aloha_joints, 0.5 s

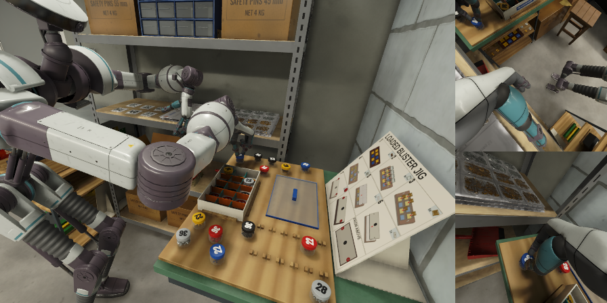R joints 104 19 -82 100 47 -73 58, 737 172 907, -2 4 -100, 91 42 0, 3, tips 21 41 154, 24 75 155, 9 54 83. L joints 57 77 -22 130 105 -104 20, 383 348 984, -73 14 -67, -51 53 67, 119, tips 21 14 152, 30 -130 154, 6 -130 154. Torso joints 408. Base. Camera 645 -735 1352, 3 90 -44, 100 -2 4
[0.991, 1.347, -0.388, 2.266, 1.840, -1.811, 0.341, 1.00, 0.021, 0.014, 0.152, 0.030, -0.130, 0.154, 0.006, -0.130, 0.154, 1.823, 0.325, -1.426, 1.737, 0.820, -1.266, 1.017, 0.02, 0.021, 0.041, 0.154, 0.024, 0.075, 0.155, 0.009, 0.054, 0.083, 0.408, 0.000, 0.000, 0.000]

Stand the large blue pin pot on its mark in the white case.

[0.993, 1.343, -0.391, 2.266, 1.838, -1.813, 0.345, 1.00, 0.021, 0.014, 0.152, 0.030, -0.130, 0.154, 0.006, -0.130, 0.154, 1.878, 0.443, -1.380, 1.877, 0.907, -1.324, 1.010, 0.00, 0.022, 0.048, 0.152, 0.025, 0.068, 0.153, 0.009, 0.055, 0.081, 0.409, 0.000, 0.000, 0.000]
